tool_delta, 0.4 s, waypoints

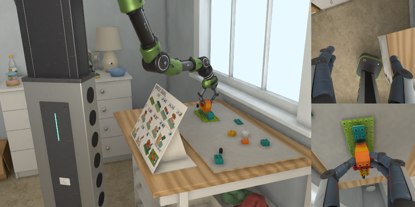R 280 526 1670, -10 99 14, -98 -7 -19, 29, tips 0 -24 145, 12 22 146, -12 22 146. L -449 353 1765, -5 98 20, 100 6 -6, 126, tips 0 75 145, 12 -74 147, -12 -74 147. Base. Camera 634, -1 30 95, 100 4 0

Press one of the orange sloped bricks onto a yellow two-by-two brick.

R504505459500500500511t500494500i500507500m500506500 L500501500 B500500500
